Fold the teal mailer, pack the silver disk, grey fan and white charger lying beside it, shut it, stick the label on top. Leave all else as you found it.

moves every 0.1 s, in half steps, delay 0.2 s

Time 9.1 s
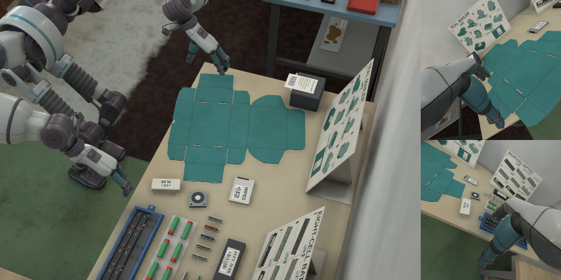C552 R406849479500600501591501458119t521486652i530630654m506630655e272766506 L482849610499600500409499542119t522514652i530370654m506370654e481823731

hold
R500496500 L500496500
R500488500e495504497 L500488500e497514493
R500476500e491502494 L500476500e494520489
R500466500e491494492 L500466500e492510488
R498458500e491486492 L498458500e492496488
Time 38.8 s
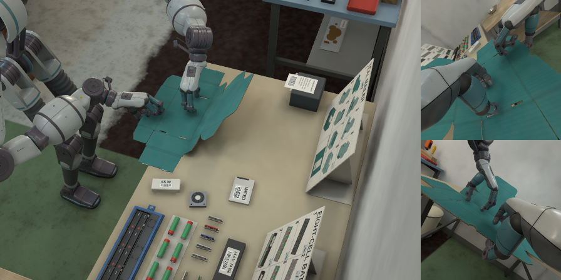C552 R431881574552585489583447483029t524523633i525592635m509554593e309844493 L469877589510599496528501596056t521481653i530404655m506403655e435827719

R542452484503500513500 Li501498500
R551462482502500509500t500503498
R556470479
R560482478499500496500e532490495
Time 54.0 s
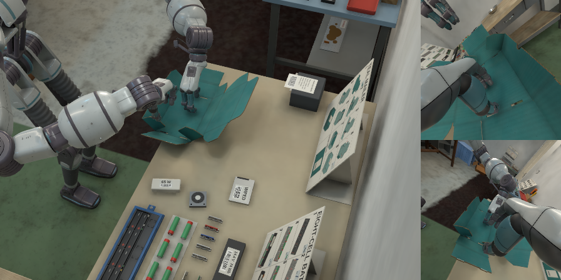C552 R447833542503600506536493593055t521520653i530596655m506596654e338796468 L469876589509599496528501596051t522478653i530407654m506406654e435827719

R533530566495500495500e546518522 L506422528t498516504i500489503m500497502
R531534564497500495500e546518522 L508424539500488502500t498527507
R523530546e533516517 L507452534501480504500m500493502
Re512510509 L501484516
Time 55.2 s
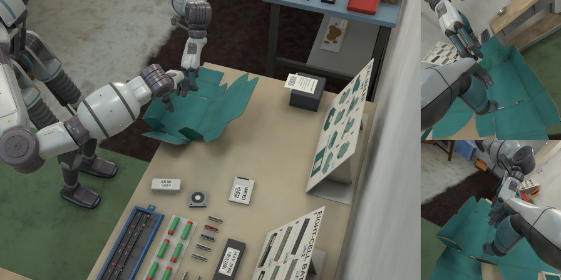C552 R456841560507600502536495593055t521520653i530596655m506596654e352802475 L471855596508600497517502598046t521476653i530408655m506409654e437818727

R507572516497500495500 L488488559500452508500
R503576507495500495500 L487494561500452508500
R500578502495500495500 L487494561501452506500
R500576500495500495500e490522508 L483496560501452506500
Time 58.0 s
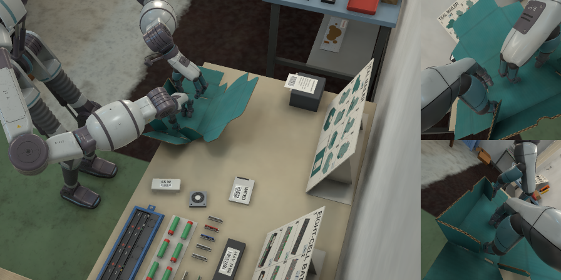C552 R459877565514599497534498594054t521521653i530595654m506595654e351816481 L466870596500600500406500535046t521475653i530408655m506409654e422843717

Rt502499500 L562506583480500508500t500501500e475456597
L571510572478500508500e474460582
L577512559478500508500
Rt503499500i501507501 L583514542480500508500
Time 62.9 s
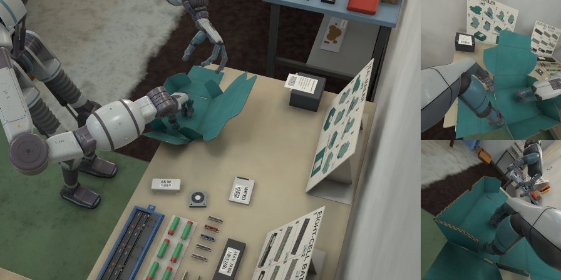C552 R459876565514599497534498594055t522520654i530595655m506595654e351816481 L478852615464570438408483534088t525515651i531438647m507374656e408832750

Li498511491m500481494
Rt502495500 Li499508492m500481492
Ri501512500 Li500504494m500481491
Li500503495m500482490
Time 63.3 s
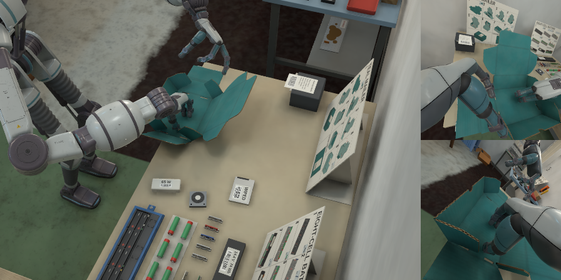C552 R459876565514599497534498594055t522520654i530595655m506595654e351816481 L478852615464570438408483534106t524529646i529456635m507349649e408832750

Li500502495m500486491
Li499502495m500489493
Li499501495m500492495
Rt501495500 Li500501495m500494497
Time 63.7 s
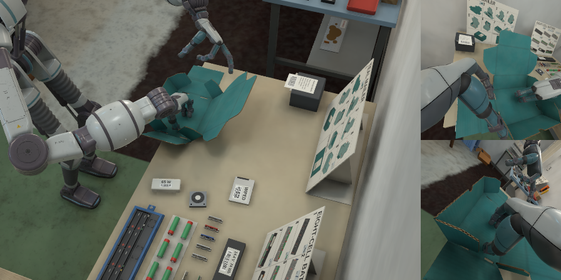C552 R459877565514599497534498594055t522520653i530596655m506595654e351816481 L478852615464570438408483534116t524530645i528461627m507327637e408832750

Li500501495m500494496
Rt501496500 L502506498i500501495m500494496
L493534496487502495500i500501495m500494495
Rt501496501 L481568494471504490500i500501495m500495495
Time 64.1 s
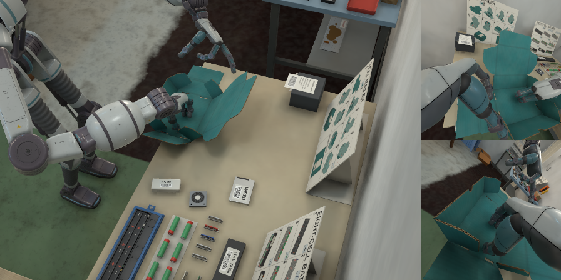C552 R459877565514599497534498594056t522519653i530596655m506595654e351816481 L478852615464570438408483534119t524531645i528462620m507317632e408832750

L475590495464506488500i500500495
L475588493464504488500i500500495m500498498
L476582477470502489500i500500495
L477572456479500493500i500500495
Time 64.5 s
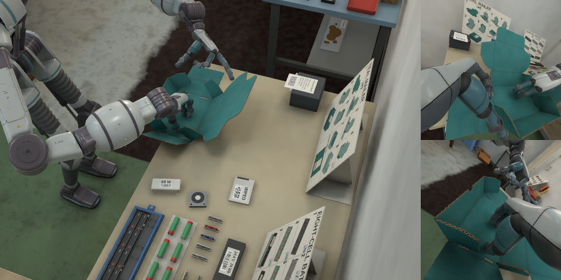C552 R459877565514599497534498594055t521520653i530596655m506595654e351816481 L474865614466559427408497540119t524532645i528463613m507311626e397838752

L476554438488500498500i500500495
L476534429i500499495
L482502451500500502500i500499495
Rt501496500 L492476482501500504500i500499495
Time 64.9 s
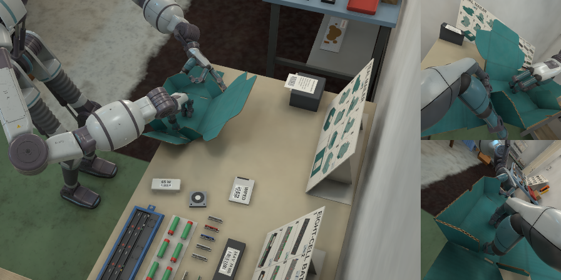C552 R459877565514599497534498594055t522520653i530596655m506595654e351816481 L468877603468550419409506540119t523532644i528463607m507311626e388849745

Ri501511500 L498462498503500505500t504506496i500499495
L498462502503500505500t508507496i500498495
Rt501497501 L498474500t510506496i500498495
Li501498495m502500500
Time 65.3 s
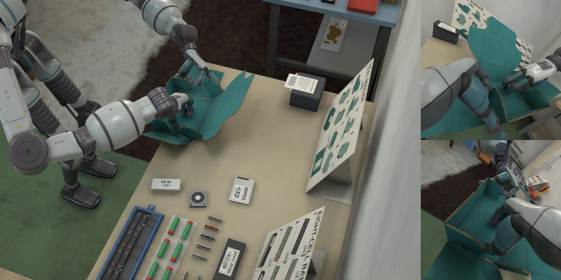C552 R459877565514599497534498594056t522520653i530596654m506595654e351816481 L466872600466550420409504541119t522536642i528461600m505310626e389851743

L502500498t504501499i501498495
Ri501510501 Lt504500500i501498496m503500501
Lt503500500i500498496m503500501
Li500497496
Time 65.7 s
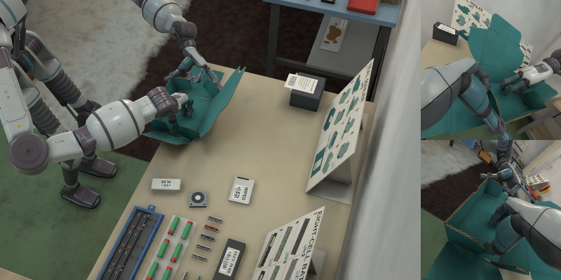C552 R459877565514599496534499594055t522520653i530596654m506595654e351816481 L465870600466550420409503541119t528540639i529458593m506310625e389850744

hold
Ri501510502
Rt500497500
Lt501499501i500497496m499500500
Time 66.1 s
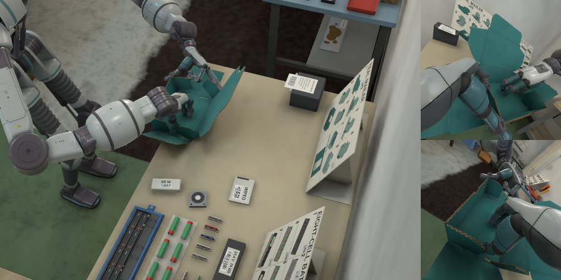C552 R459877565514599496534499594055t522520653i530596654m506595654e351816481 L465870600466550420409503541119t529540639i529455588m507309625e389850744

Lt496491506m499508509
Lt495491506i501497496
Lt492493503i501497496
Lt494501499i501497496m503503503
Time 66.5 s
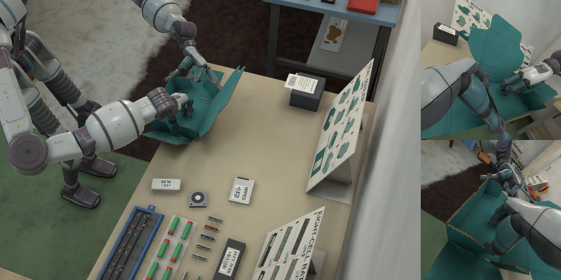C552 R459877565514599498534498594055t521520653i530596655m506595654e351816481 L465870600466550420409503541119t526535643i529452584m506312628e389850744

Li500497497m503501501
Rt500498500i501511500 Lt498499500m502501500
hold
hold
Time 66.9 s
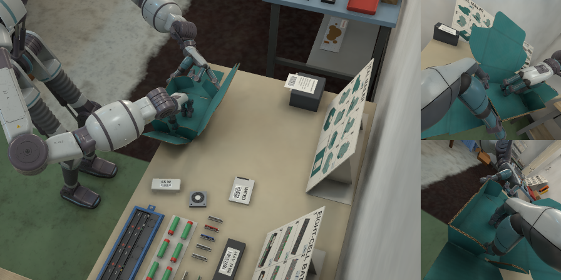C552 R459877565514599498534497594055t521520653i530596655m506595654e351816481 L465870600466550420409503540119t519532644i530448580m506314631e389850744

Lt497498501m501502501
Rt501498501 Lt496497501m500503503
Lt496496502m500504504
Lt496495502m500504504
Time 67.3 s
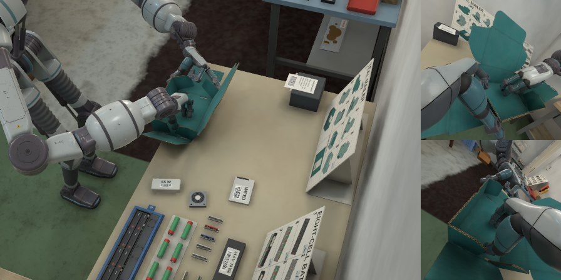C552 R459877565514599497534498594055t521520653i530596654m506595654e351816481 L465870600466550420409503541119t516530644i530448580m506315631e389850744

Ri501509501 Lm500504504
Lm501504503
hold
hold
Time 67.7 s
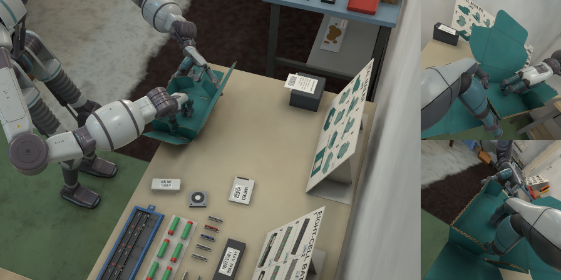C552 R459877565514599497534498594055t521520653i530596654m506595654e351816481 L465870600466550420409503541119t513526646i530448580m506317633e389850744

Lt513486507m500512509
Lt518481507m499517513
Lt519482506m500515511
Lt515488503m502507505
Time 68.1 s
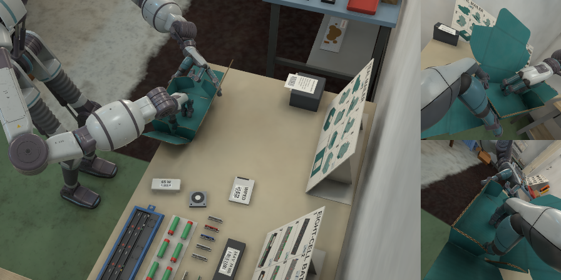C552 R459877565514599497534498594055t521520653i530596654m506595654e351816481 L465870600466550420409503541115t516522648i530448580m506324638e389850744

Lt503494501m505502501
Rt501499500 Lt499497501m506501501
Lt495499500m507501500
hold
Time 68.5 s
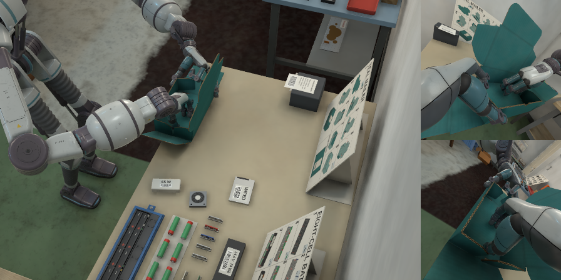C552 R459877565514599497534498594055t521520654i530596655m506595654e351816481 L465870600466550420409503541099t529509652i530448580m507332643e389850744

hold
hold
hold
R500492498 L503504497
R498452498 L503506497
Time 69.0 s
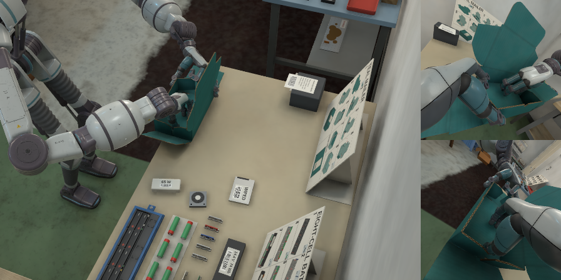C552 R459877565514599497534498594055t521520653i530596655m506595654e351816481 L465870600466550420409503541100t526510652i530448580m512332643e389850744

R497414495t500501500i501501500 L503504497t498498501m500503502
R487398493i499493500e499452477 L500502500t497498500m499507504
R483398492t499501500i499492499e497452477 L498506502m499509505
R483404486i499494499e494456478 Lt498497500
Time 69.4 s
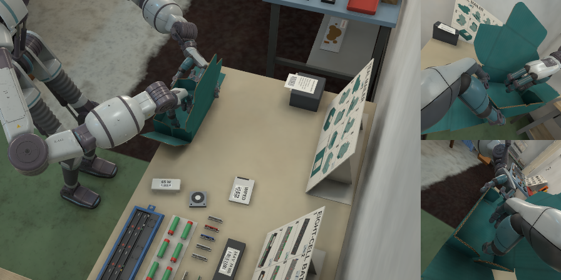C552 R458867564514599496534499594060t522519653i531604655m506595654e351813479 L466870599466550420409503541100t525510652i530448580m513332643e390850743

R478418471e481460473 Lt498497501
R472428449 Lt498497501m500503502
R464454427
R461474412
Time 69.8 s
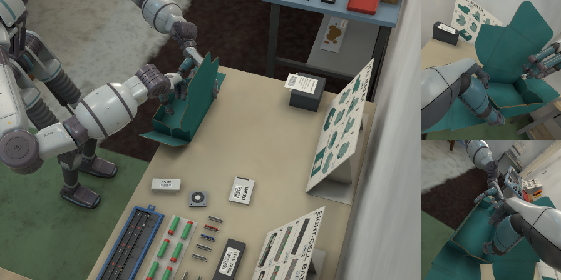C552 R454846561514599496534499594055t521520653i530596654m506595654e349803474 L466871600466550420409503541096t523509652i530448580m512338646e389850743

R459492405
R461496406504500501500
R464502411515498499500e419476479
R465508413527498498500e417486484
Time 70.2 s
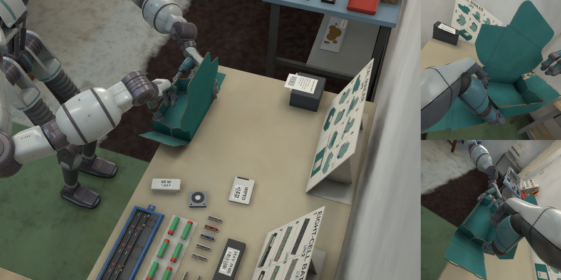C552 R446839543514599496534499594055t521520653i530596654m506595654e335796467 L466871600466550420409503541095t522509652i530448580m512338646e389850743

R467516415533498497500e422494490
R468528418535498497500
R473538423536498495500
R478556432536498495500
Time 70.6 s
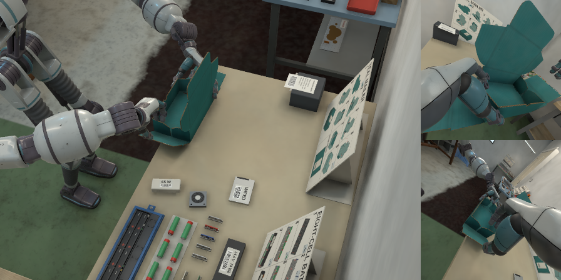C552 R439840525516598513533482593055t521520653i530596654m506595654e317793464 L466871600466550420409503541095t522509652i530448580m513338646e389850743

R487578454536498495500
R496592479536496495500e508562522
R505600507535496497500
R510592521531498496500
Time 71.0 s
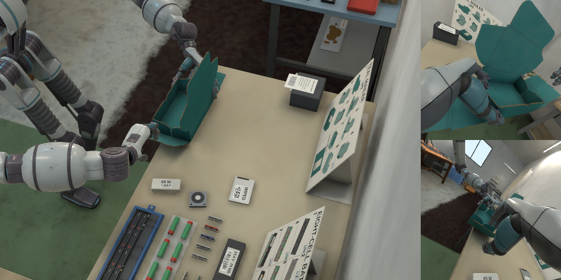C552 R434850512520590539530457585055t521520653i530596654m506595654e309799465 L466871600466550420409503541095t522509652i530448580m512338647e389850743

R506560520519500498500
hold
R502512511498498502500m500502501
hold
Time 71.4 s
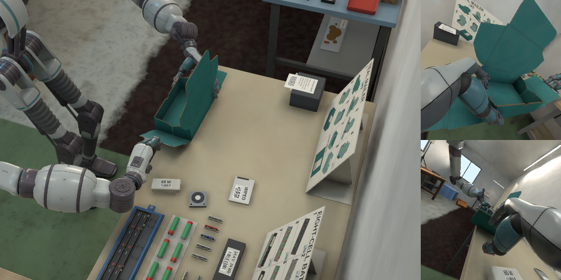C552 R435865514523578558527437573055t521520653i530596654m506594654e313813471 L466871600466550420409503541096t521509652i530448580m512337646e389850744

Rm500503501 Li501500500
Lt501497501m500495497
Rm500503501 Lt501495502m500491495
Rm500503501 Lt501493503i499500500m501490494
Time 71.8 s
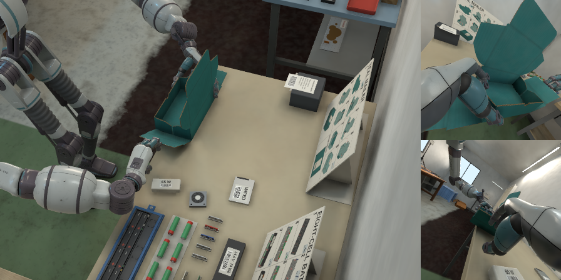C552 R435866514523577559526436573055t521520654i530596654m506594654e313814471 L466871600466550420409503540096t521509652i530448580m511336646e389850744

Lt502492503
Lt502492502m502504503
Lt502492501m503514509
hold
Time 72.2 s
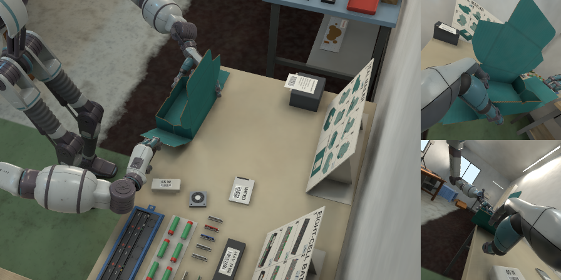C552 R435866515523578559526437573056t521520654i530596654m506596655e313814471 L466871600466550420409503541101t521507654i530448580m511323637e389850744

Rm500501501 Lt499504498
R501504506 Lt497506497
hold
Rm499500500 Lt497504499
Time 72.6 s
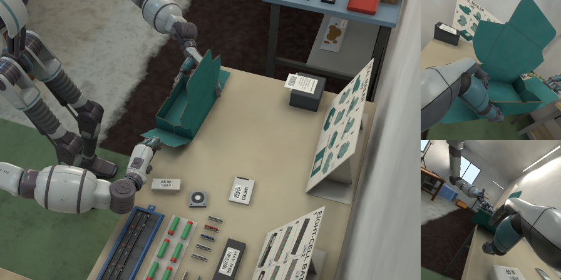C552 R435866515523578559527437573056t521520654i530596654m506597655e313814471 L466871600467550420408503540095t523504654i530448580m512328640e389850744

Rm500499500 Lt498505499
Lt499499501
R502502509
R504490529497502503500m500501500
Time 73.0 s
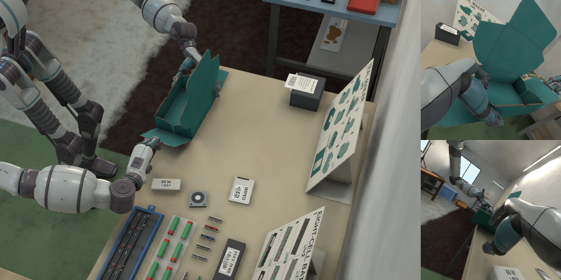C552 R435866515522578559526437573056t521520654i530596654m506596655e313814471 L466871600467550420408503540102t519512651i530448580m512331642e389850744

R508480551497506503500
R509476565495508503500e487486493 Lt503494502
R510480570493506503500e494484491 Lt505490503
R516478567486504507500e508476490 Lt507486504
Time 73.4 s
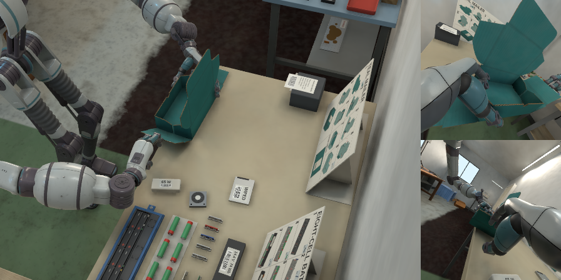C552 R436862520525578558529437572055t521520654i530596654m505596654e311812470 L466871600467550420408503540101t519511652i530448580m512331642e389850744

R523464556479502510500 Lt506486503
R518464539480500508500 Lt503488502i501500500
R510482531487500505500 Lt498492500
R509486524491500504500
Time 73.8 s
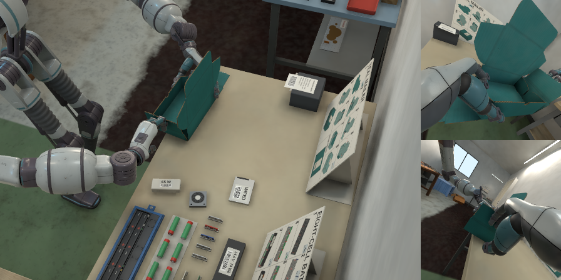C552 R439857531523583551534445576056t521520654i530596654m506596655e313808469 L466871599466550420409503541094t525504654i530448580m513332643e389850743

R510486521493500503500 Lt494507498
R505494513496500501500 Lt492512497
Rm500501499 Lt491515496
R500500500 Lt494510497
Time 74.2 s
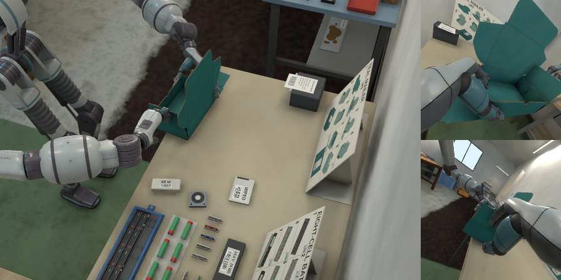C552 R441854537519588544536452580055t521520654i530596654m506596655e317805468 L466871599466550420409503541092t523503654i530448580m513332643e389850743

Lt500501500
Lt507488504
hold
R498500502m501500501
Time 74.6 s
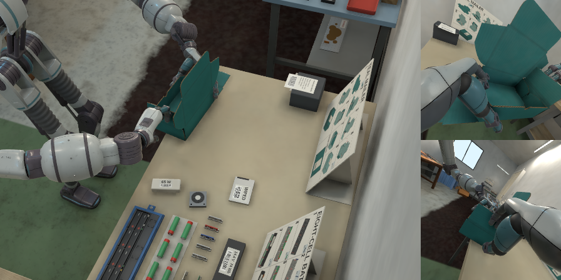C552 R441853537519588543536453581055t521520654i530596654m506596654e317805468 L466871599466550420409503541106t515518650i530448580m514335645e389850743

Lt502494501
R498500502 Lt501492501
Lt501491501
Rm499500500 Lt500492501
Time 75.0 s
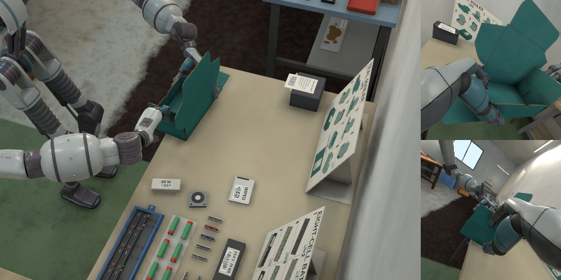C552 R441853537519588543536453581055t521520654i530596654m506596654e317805468 L466871599466550420409503541097t521509653i530448580m514334644e389850743

R500500500
Lt499488500m492517509
Lt499487500m491519510
Lt499486499m493518509
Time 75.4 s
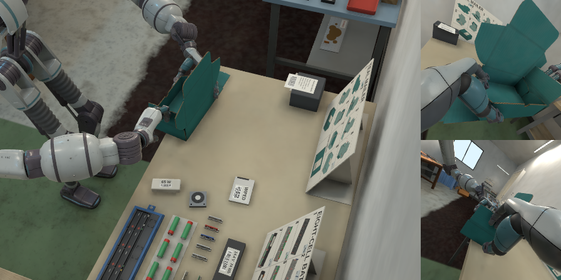C552 R441853538519588543536453581055t521520654i530596654m506596655e317805468 L466871599466550420409503541093t522504653i530448580m514333644e389850743

Lt499484500
Lt499483501
Lt498483502
hold
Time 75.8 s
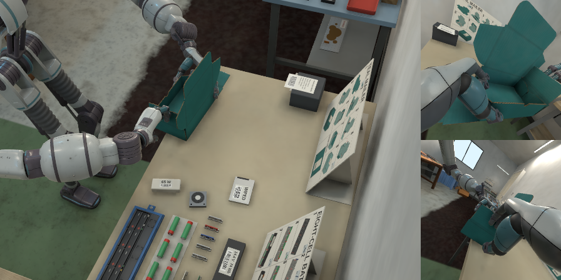C552 R441853537519588543536453581055t521520654i530596654m506596655e317805468 L465871599466550420409504541090t522502652i530448580m507335645e389850743

hold
hold
hold
R504498501498498502500 L500504500501496504500
R508498502 L500504500501494504500
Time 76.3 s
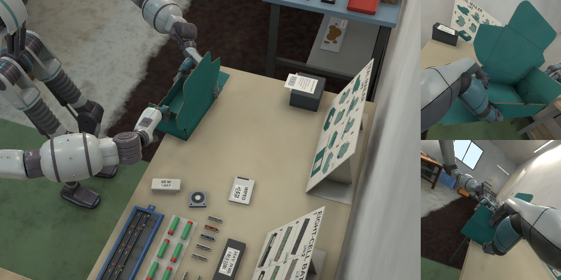C552 R441853537519588543536453581055t521520654i530596654m506596655e317805468 L466871599466550420409504541090t521503653i530448580m507336645e389850743

R512498502498496502500 L500506500502492502500
R516498501496494501500 L500506498502490502500
R518496500496494501500 L500504498501488504500
R516498501496494501500m501501500 L500504498501488504500
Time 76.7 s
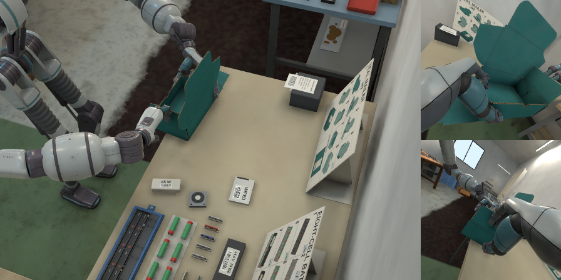C552 R443853538518589542534455582055t521520654i530596654m506595655e320806468 L466871599470550419407505538091t520503653i530448580m508336645e387852743

R512498502498496502500 L500506500502490502500
R507498504498498502500 L500504500502490502500
Rm500502500
R502500502
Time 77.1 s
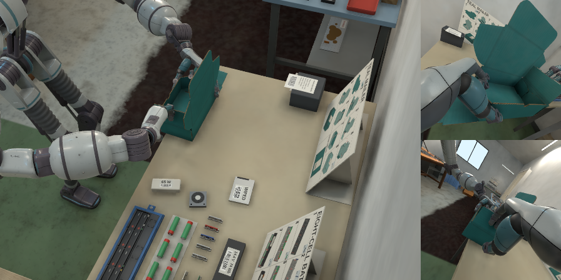C552 R445852538516590541532457584055t521520654i530596654m506595654e324806469 L466871599475550417405505532091t520503653i530448580m508336645e383854741

hold
hold
R511504527498498500500e518502502
R519508555e533510509 Le506498501
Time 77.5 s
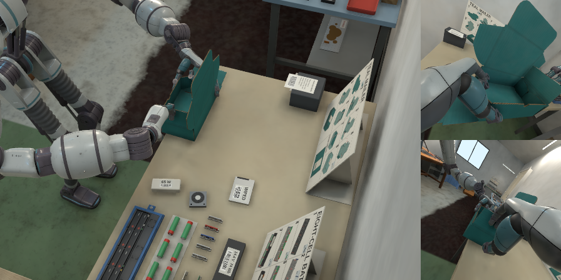C552 R446852538515590540532457585055t521520654i530596654m506596654e325806469 L466871599477550416404504529091t520503653i530448580m507336645e381855740

R524514569495498503500m499501500e542514513
R523520564491500504500e544510513
R522532558485500505500e548504512
R520538549478500508500i500504501
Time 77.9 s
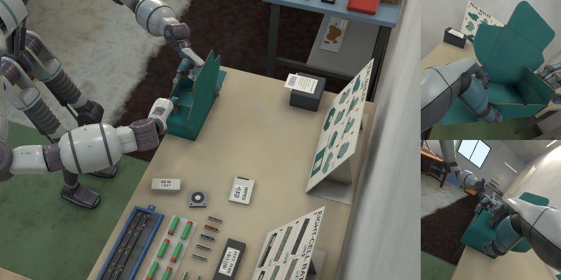C552 R449854549513592538531460586054t521520654i530593654m506596654e330808471 L466871599477550416404505529091t519503653i530448580m507336645e382855741

R518540539472500508500i500504501m500499500 L500504498
R517538526471500510500i500504501
R512524513480502506500
Ri501500500
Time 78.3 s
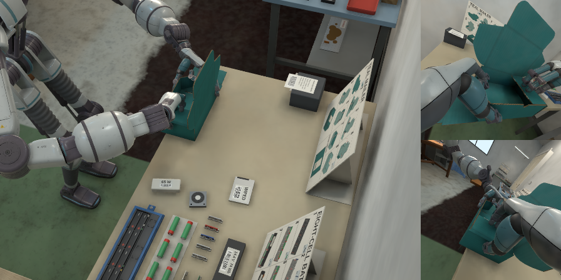C552 R453862558508597522533477592056t521520654i530596655m505596654e341808473 L466871599477550416404505529091t519503653i530448580m507336645e382855741

Ri500498500m501501501
Rt500504500
Rt500502500i500497500m500499501
R499506494498500502500i500495499m500495500
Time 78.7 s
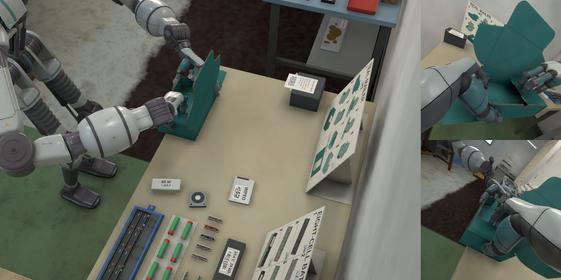C552 R454864558506599516534483593058t521518654i530596655m506596654e345807474 L466871599477550416404505529091t519503653i530448580m507336645e382855741

R498508489t500501500i500493500
R498514489495500503500i500494500m500494500
R498518491491500504500t500502500i500499500m500499500
R499518494491500504500t500507499i500497499m500499499
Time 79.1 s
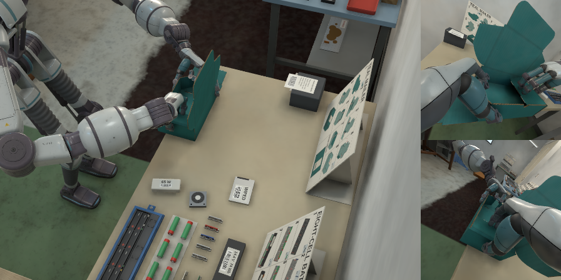C552 R454865557506599515534484593054t521518654i530591655m506594655e345807474 L466871599477550416404505529091t519503653i530448580m507336645e382855741

R499516494491500502500t500508499i500496499m500497499
R499516494491500502500t500507499
R499514494493500503500i500496500m500497500
R499514494495500503500t500503500i500496500m500498500
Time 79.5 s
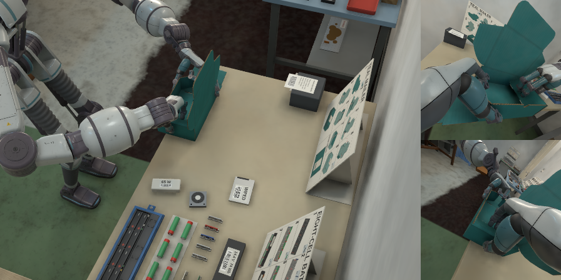C552 R453868556503600509534491594045t521525653i530589654m506591654e347806474 L466871599477550416404505529091t519503653i530448580m507336645e382855741

R499514494496500501500t500503500i500496500m500498500
R499512494496500501500t500503500i500496500m500498500
R497510493496500501500t500503500i500496500m500497500
R499508494494500501500t500503500i500496500m500497500
